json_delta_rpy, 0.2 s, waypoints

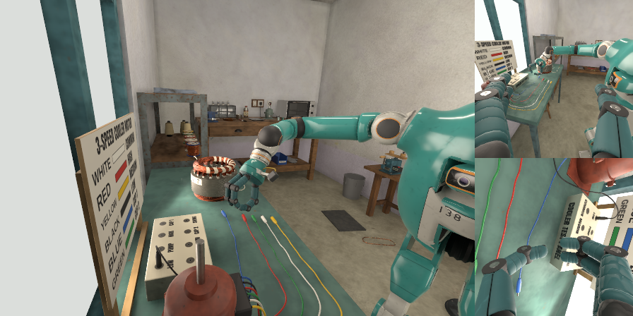R 553 -422 100, 62 11 -78, 78 1 62, 17, tips 0 -17 129, 12 16 130, -12 16 130. L 459 122 308, -16 -99 -7, -99 16 -3, 126, tips 0 75 145, 12 -74 147, -12 -74 147. Camera 885 -20 405, -61 -74 -29, -78 63 3

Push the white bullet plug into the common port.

{"right": {"position": {"x": -32.4, "y": -2.0, "z": -5.0}, "rotation": {"roll": -9.9, "pitch": 8.5, "yaw": 4.8}, "grip": 0.14, "thumb": {"thumb_x": 0.0, "thumb_y": -0.5, "thumb_z": -0.1}, "index": {"index_x": 0.0, "index_y": -0.1, "index_z": 0.1}, "middle": {"middle_x": 0.0, "middle_y": 0.5, "middle_z": 0.2}}}
